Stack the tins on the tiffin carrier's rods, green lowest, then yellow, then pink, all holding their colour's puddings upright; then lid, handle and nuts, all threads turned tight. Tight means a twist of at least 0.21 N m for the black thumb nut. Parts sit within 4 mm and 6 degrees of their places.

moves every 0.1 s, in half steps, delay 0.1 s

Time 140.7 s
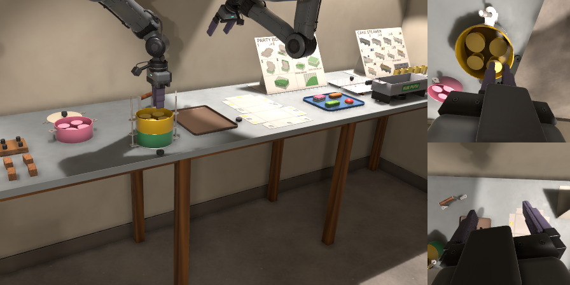C524 R508588742461583540572500570094e587581662 L455632616500600500551500414017e419523562

L396520563498488499500
L380524524500488500500
L374524495502490501500
L373524470502490501500
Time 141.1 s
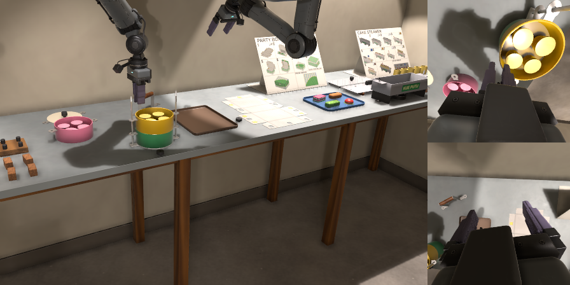C524 R508587742461583540572500570094e587581662 L433635630501600500558499418017e419523572

L377524461500488500500e498492486
L379526457499488502500e499496497
L382528459501488503500e502506505
L400530463502490501500
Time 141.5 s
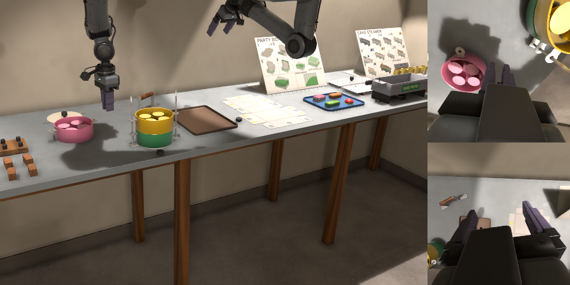C524 R508587742461583540572500570094e587581662 L405641622501600500565499424017e418522569

L422532469500492500500
L450532480499494502500
L472528489499496502500
L489518495
